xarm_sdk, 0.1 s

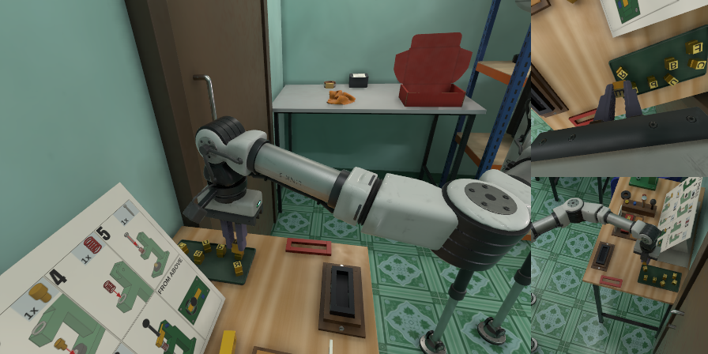R 859 -76 96, 1 -1 -100, 85 -52 1, 15. Base. Camera 863 359 491, -14 -85 -50, -98 20 -6
arm.set_servo_cartesian([859.1, -76.1, 95.6, 179.5, 0.2, 58.7])
arm.set_gripper_position(115)
base.move(0.0, 0.0, 0.0)

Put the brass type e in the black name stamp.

arm.set_servo_cartesian([838.4, -60.6, 96.6, 179.5, 0.2, 36.2])
arm.set_gripper_position(3)
base.move(-0.2, 0.2, 0.0)
